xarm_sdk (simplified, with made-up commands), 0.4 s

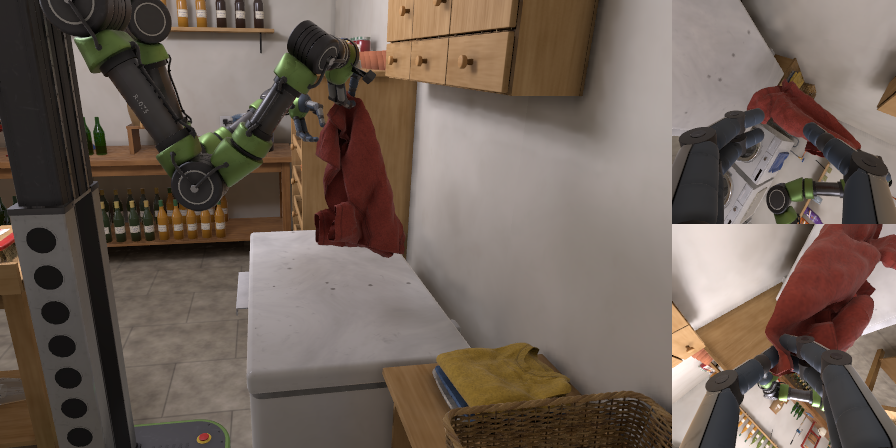R 588 -96 1397, 26 68 -69, -60 -44 -67, 0, tips 0 -8 145, 12 4 147, -12 5 147. L 549 222 1279, 40 -72 -56, 44 -39 81, 40, tips 0 29 146, 12 -28 146, -12 -28 147. Base. Camera 392 -1234 1484, 14 94 -32, 99 -14 1
right.set_servo_cartesian([588.2, -96.3, 1396.7, -135.8, 17.2, -37.7])
right.set_gripper_position(0)
right.move_thumb(0.0, -8.4, 145.4)
right.move_index(11.5, 3.6, 147.3)
right.move_middle(-11.5, 4.6, 146.6)
left.set_servo_cartesian([548.9, 222.0, 1279.1, 124.8, 9.4, 35.3])
left.set_gripper_position(270)
left.move_thumb(0.0, 28.9, 145.5)
left.move_index(11.5, -28.3, 146.4)
left.move_middle(-11.5, -28.1, 146.8)
base.move(0.0, 0.0, 0.0)

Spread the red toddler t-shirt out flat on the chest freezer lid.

right.set_servo_cartesian([584.6, -129.2, 1400.6, -137.8, 12.8, -41.6])
right.move_thumb(0.0, 19.9, 127.6)
right.move_index(11.5, -20.7, 132.9)
right.move_middle(-11.5, -17.1, 134.3)
left.set_servo_cartesian([554.1, 182.0, 1245.1, 116.5, 11.0, 26.0])
left.set_gripper_position(271)
left.move_thumb(0.0, 28.9, 145.6)
left.move_index(11.5, -28.5, 146.0)
left.move_middle(-11.5, -28.7, 146.5)
base.move(0.0, 0.1, 0.0)
